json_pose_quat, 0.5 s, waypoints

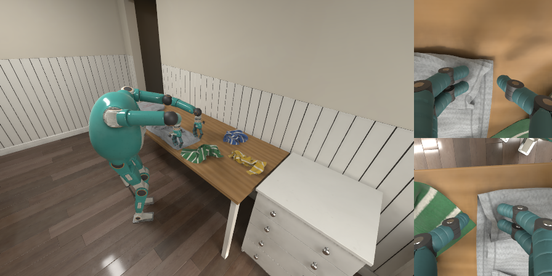R 398 -58 843, 3 -6 -100, -52 85 -6, 37, tips 0 -27 145, 12 27 147, -12 27 146. L 590 54 844, 3 -5 -100, 48 -87 6, 36, tips 0 27 146, 12 -26 147, -12 -26 147. Base. Camera 314 -1281 1666, 22 82 -52, 97 -23 5
{"right": {"position": [0.398, -0.058, 0.843], "rotation": [0.006, -0.272, 0.962, -0.031], "gripper": 0.037, "thumb": [0.000, -0.027, 0.145], "index": [0.012, 0.027, 0.147], "middle": [-0.012, 0.027, 0.146]}, "left": {"position": [0.590, 0.054, 0.844], "rotation": [0.029, 0.968, 0.249, 0.007], "gripper": 0.036, "thumb": [0.000, 0.027, 0.146], "index": [0.012, -0.026, 0.147], "middle": [-0.012, -0.026, 0.147]}, "base": [0.000, 0.000, 0.000]}

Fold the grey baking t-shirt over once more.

{"right": {"position": [0.399, -0.060, 0.823], "rotation": [-0.015, -0.275, 0.960, 0.054], "gripper": 0.036, "thumb": [0.000, -0.027, 0.146], "index": [0.012, 0.026, 0.146], "middle": [-0.012, 0.026, 0.146]}, "left": {"position": [0.589, 0.053, 0.828], "rotation": [-0.041, 0.966, 0.253, -0.015], "middle": [-0.012, -0.026, 0.146]}}
